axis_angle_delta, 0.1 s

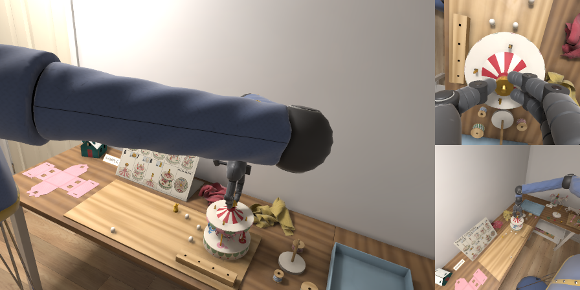R 772 -318 979, 0 0 -100, 92 39 0, 19, tips 0 -29 176, 15 9 178, -15 15 178. Base. Camera 17 -803 1645, 71 54 -45, 65 -76 10

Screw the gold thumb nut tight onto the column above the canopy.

position: 0.1 -0.4 -0.1; rotation: -0.02 0.01 -1.00 24.2; gripper: 0.4; thumb: 0.0 1.3 -0.4; index: 0.0 -0.9 -0.4; middle: 0.0 -1.3 -0.4
base: 0.0 0.0 0.0
